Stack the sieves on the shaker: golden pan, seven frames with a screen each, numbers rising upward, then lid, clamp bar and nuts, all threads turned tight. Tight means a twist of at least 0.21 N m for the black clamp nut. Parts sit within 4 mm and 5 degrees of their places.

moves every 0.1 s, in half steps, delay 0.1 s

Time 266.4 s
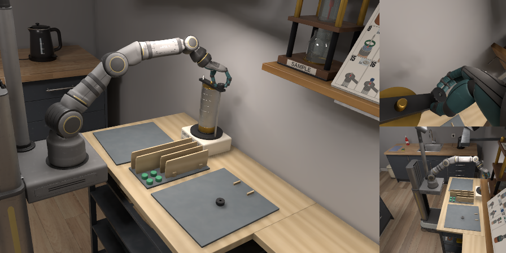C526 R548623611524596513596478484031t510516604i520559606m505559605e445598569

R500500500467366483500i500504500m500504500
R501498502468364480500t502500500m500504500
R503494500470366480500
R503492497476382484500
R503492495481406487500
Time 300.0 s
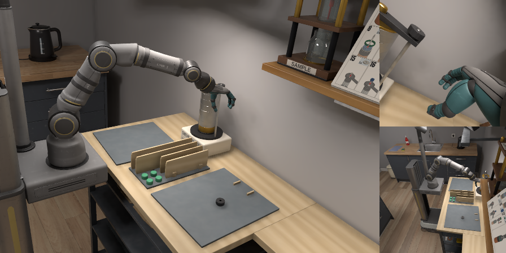C526 R549637578522597511593476527046t513510605i520569605m505569605e440584545

R504586387497496503500
R502586385497496503500
R502584385497494503500
R502584385497494503500
R502584385497496503500
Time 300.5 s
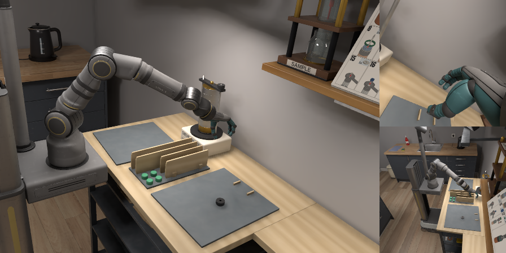C526 R549655554520597510593478531046t513510605i520569605m505569605e444586531

R504584387497496503500
R502584388497496503500
R502586388497496503500
R502586388497496503500
R503588395497496503500
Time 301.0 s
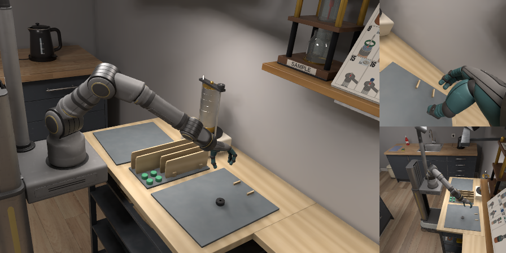C526 R550673530518598508592480534046t513510605i520569605m505569605e449594513

R504588405496496501500
R502578431
R501560457
R500536482
hold
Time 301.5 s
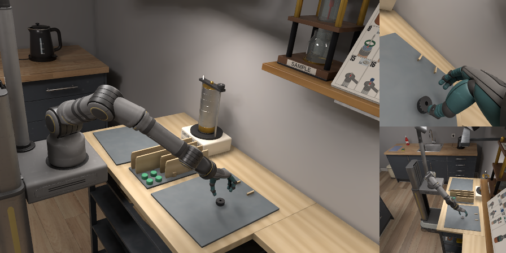C526 R550689514517598507591482536046t513510605i520569605m505569605e452606500

hold
R500500500
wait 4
R500500503
hold
hold
hold
R498506501t500503500i500497500m500497500
R497516503t500505500i500495500m500495500
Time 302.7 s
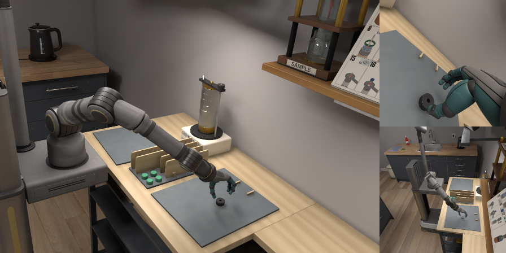C526 R550691514517598506591482536046t513510605i520569605m505569605e453608499

R497530503t500505500i500495500
R498538501t500505500i500495500m500495500
R500538500t500504500i500495500m500495500
R500534500t500504500i500495500m500495500
Rt500504500i500495500m500495500
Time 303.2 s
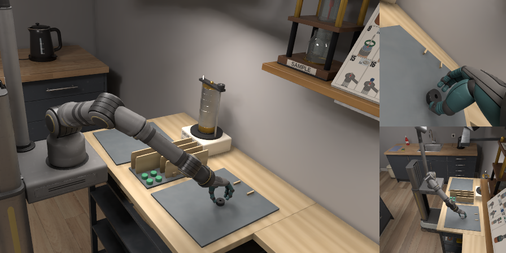C526 R550697514517598507592482536031t513517605i520561605m505561605e454612498

R501510502t500504500i500495500m500495500
Rt500499500i500497500m501500500
Rt500508498i499497499m500497499
Rt501516496i499494498m500494497
R500498500
R500486503i499493499m500493498
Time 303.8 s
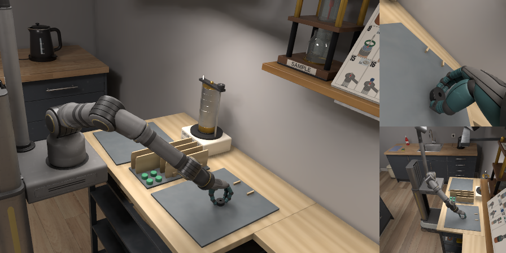C526 R550699514517598506592482536026t513519604i520557605m505558605e454614497

R499468508500498500500
R496442529i499493498
R491422555501496502500
R486412583500496500500
R482410599500494500500
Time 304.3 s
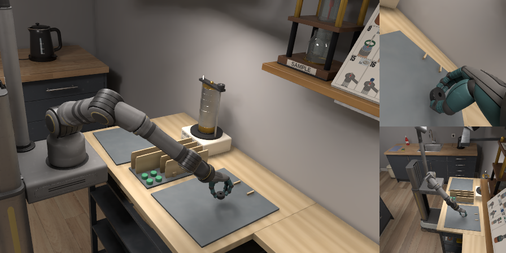C526 R549691518517598507591482537025t513519604i520557605m505558605e453607500

R480410609500494500500
R480410609500494500500t502517495m500492497
R481412611501494502500t502519495i499492498m500491497
R479412612501494502500t501516496i499493498m500492497
R479412612500494500500t501514497i499494499m499493498
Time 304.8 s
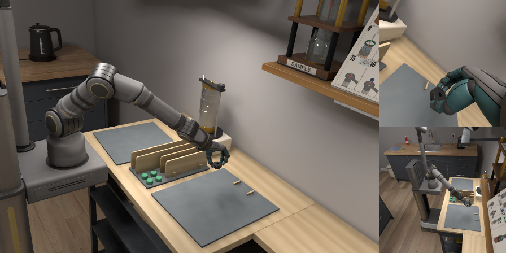C526 R545673540517598507590482540025t513520604i520557605m506558605e448593514

R479412612500494500500
R481412611500494500500
R482412612500494500500
R481412611500492500500
R479414612
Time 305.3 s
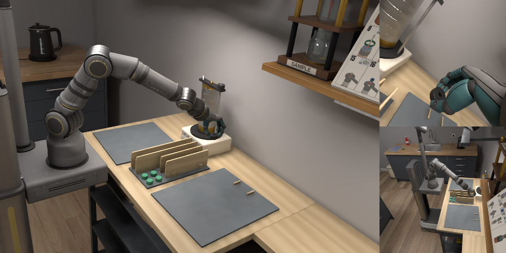C526 R541654563516598508588482544025t513520604i520557605m505558605e441584530

R481412611500494500500
R481412611500494500500
R481412611500494500500
R481414611500494500500
R481414613500494500500
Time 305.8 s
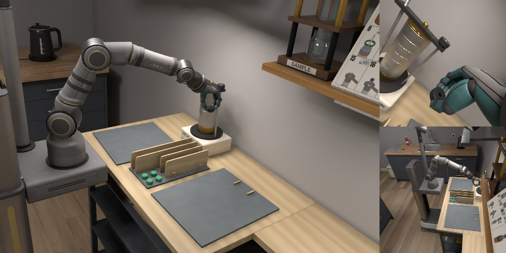C526 R537636586516598509586482549025t513520604i520557605m505558605e436581540

R481416613500494500500
R483422616500494500500
R484430621502494499500
R487442627502494499500
R488454631502494499500
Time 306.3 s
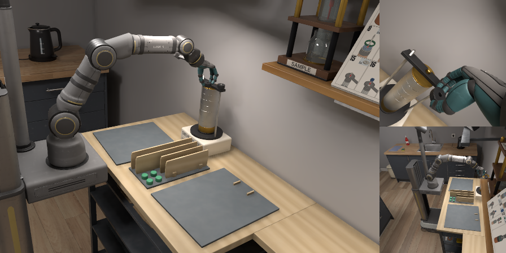C526 R533619610515598509583482552025t513520604i520557605m505558605e439584549

R488470628500494500500
R490486618500494500500
R493504585t500516496i499492498m500492497
R496516548t501518495i499491498m500491497
R500514518t500516496i499492498m500492497
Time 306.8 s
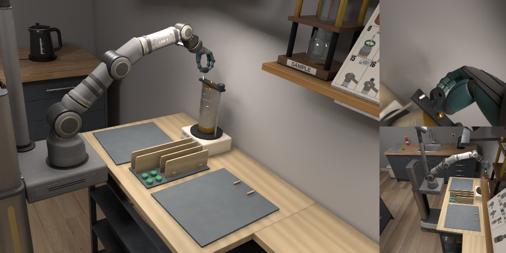C526 R531614635514599509581483556025t513520604i520557605m505558605e448598566

R501508504t501514497i500493498m500493498
hold
Ri499494498
hold
hold
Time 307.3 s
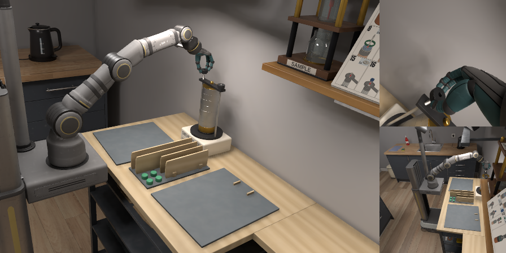C526 R531616638515598510581482556025t512519605i521556605m505558605e448599567

hold
hold
R502498496
hold
hold
hold
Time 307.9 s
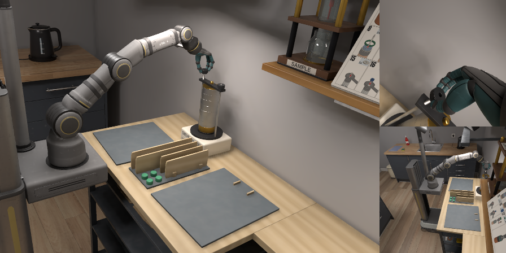C526 R531616638515598510581482556025t513520605i520557605m505558605e448599567

hold
R499504498
R499508498
R499512498
R500514497
R502518499
R502520499
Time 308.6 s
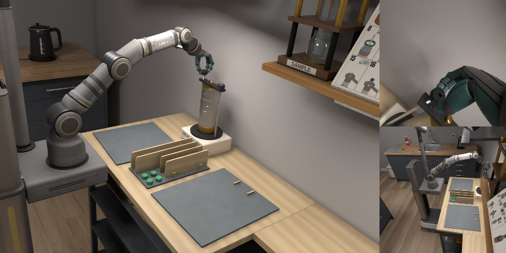C526 R531618638515598510581482556025t513520605i520557605m505558605e447597566

R502520499
R502516499
hold
R502506499
Rt501515496
